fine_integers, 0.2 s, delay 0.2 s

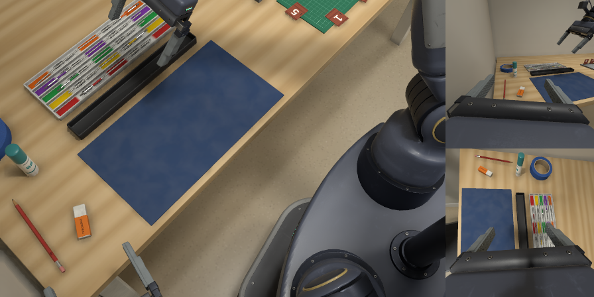R 567 -25 981, 27 45 -85, 96 -19 21, 110. L 398 336 942, 90 -43 -7, -43 -90 -7, 110. Camera 178 339 1612, 22 -37 -90, -85 -52 0
56680,-2496,98106,-21612,-18834,-7798,11000,39839,33616,94151,20618,-5413,19517,11000

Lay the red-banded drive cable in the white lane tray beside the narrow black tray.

done
